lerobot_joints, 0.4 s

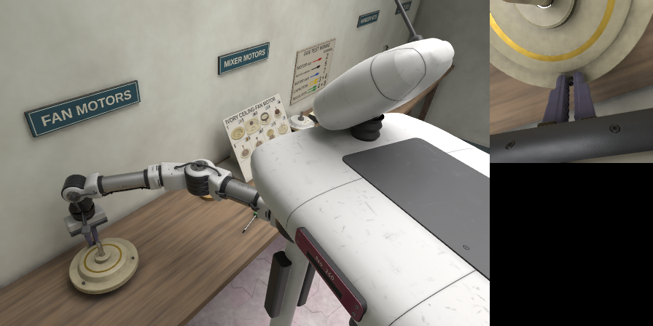R joints -26 89 -94 50 -89 86 -117, 663 532 70, 1 -1 -100, -24 97 -1, 8. Torso joints 649. Base. Camera -200 433 919, 73 -38 -57, -43 -90 5
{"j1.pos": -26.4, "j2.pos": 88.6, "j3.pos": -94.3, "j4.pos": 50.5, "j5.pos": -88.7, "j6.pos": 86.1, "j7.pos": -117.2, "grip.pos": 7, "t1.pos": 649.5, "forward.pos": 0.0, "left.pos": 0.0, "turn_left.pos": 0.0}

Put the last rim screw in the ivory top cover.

{"j1.pos": -26.5, "j2.pos": 87.9, "j3.pos": -94.5, "j4.pos": 50.3, "j5.pos": -89.0, "j6.pos": 85.4, "j7.pos": -117.3, "grip.pos": 0, "t1.pos": 649.4, "forward.pos": 0.0, "left.pos": 0.0, "turn_left.pos": 0.0}
